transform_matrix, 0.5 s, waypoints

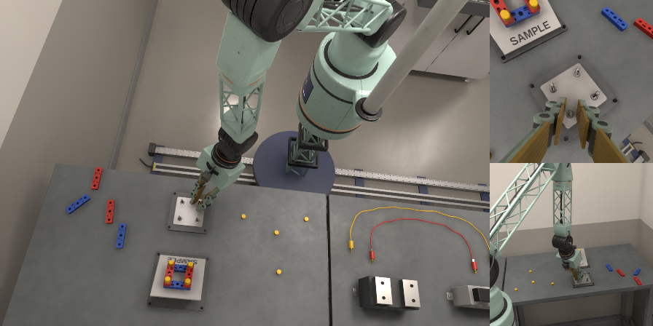R 496 509 48, 28 31 -91, 74 -67 0, 21. Base. Camera 443 903 1226, -7 -43 -90, -99 -8 12
matrix: 0.611 0.738 0.284 0.496 0.671 -0.674 0.309 0.509 0.420 0.002 -0.907 0.048; gripper: 0.021
base: 0.000 0.000 0.000

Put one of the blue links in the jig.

matrix: 0.615 0.732 0.292 0.500 0.662 -0.681 0.314 0.511 0.429 0.000 -0.903 0.080
